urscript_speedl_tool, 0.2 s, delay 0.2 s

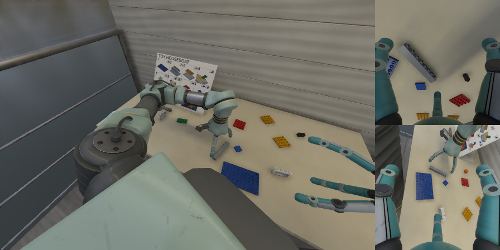R 311 315 116, -58 56 59, 73 2 69, 142, tips 0 -82 147, 71 41 147, -71 41 147. L 132 520 359, 1 100 2, -70 -1 71, 142, tips 0 89 143, 77 -44 143, -76 -44 143. Base. Camera 574, 0 75 66, 100 0 0

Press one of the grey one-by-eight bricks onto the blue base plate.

speedl(in_tool([0.001, -0.002, 0.000, 0.00, 0.00, 0.00]), a=5) # right
rq_move(0) # right
set_thumb([0.000, 0.000, 0.000]) # right
set_index([0.000, 0.000, 0.000]) # right
set_middle([0.000, 0.000, 0.000]) # right
speedl(in_tool([0.000, 0.000, -0.002, 0.00, 0.00, 0.00]), a=5) # left
rq_move(0) # left
set_thumb([0.000, 0.000, 0.000]) # left
set_index([0.000, 0.000, 0.000]) # left
set_middle([0.000, 0.000, 0.000]) # left
set_base([0.000, 0.000, 0.00])
